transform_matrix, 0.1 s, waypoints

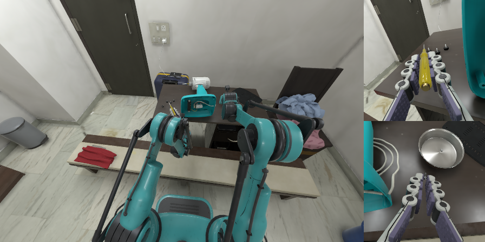R 782 -236 134, 69 -15 -71, -21 -98 0, 6. L 726 136 70, 89 45 -6, 44 -89 -6, 14. Camera 52 6 766, 64 6 -77, 9 -100 0
right matrix: 0.691 -0.211 0.692 0.782 -0.146 -0.977 -0.152 -0.236 0.708 0.004 -0.706 0.134; gripper: 0.006
left matrix: 0.080 0.443 0.893 0.726 -0.026 -0.895 0.446 0.136 0.996 -0.059 -0.060 0.070; gripper: 0.014

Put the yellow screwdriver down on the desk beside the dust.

right matrix: 0.647 -0.296 0.702 0.877 -0.199 -0.955 -0.219 -0.289 0.736 0.002 -0.677 0.099; gripper: 0.000
left matrix: 0.035 0.463 0.886 0.749 0.011 -0.887 0.462 0.141 0.999 -0.006 -0.037 0.044; gripper: 0.000
